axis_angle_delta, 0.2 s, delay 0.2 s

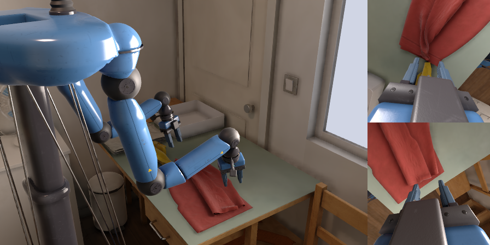R 498 -287 155, 24 10 -96, 83 -53 15, 50. L 540 118 159, 16 -19 -97, -98 -12 -14, 48. Base. Camera -427 -1080 949, 59 69 -41, 75 -66 -2

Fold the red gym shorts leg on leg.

right position: 0.6 0.2 -2.4; rotation: -0.37 0.59 0.72 11.6; gripper: 4.7
left position: -0.4 0.6 -2.7; rotation: 0.57 0.35 -0.74 11.1; gripper: 4.5
base: 0.0 0.0 0.0
